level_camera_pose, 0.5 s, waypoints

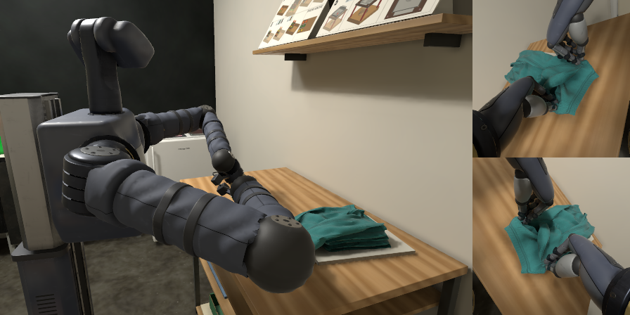R 90 447 738, 3 100 1, 71 -2 70, 0, tips 12 41 125, 21 49 125, 6 54 127, -12 47 121, -27 49 109. L 58 447 866, 3 100 1, -94 3 33, 0, tips 15 -45 125, 23 -56 127, 5 -45 124, -13 -47 122, -28 -49 109. Base. Camera 1300, 0 26 97, 100 1 0
R522612435503600501571498570000t500500500i500500500m500500500r500500500l500500500 L514612466503600501406503533000t500500500i500500500m500500500r500500500l500500500 B500500500

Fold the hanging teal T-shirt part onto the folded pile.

R519607433505600501571495570000t509542476i497478489m499485492 L511607466506600502406505533000t506458476i496529487m500509494
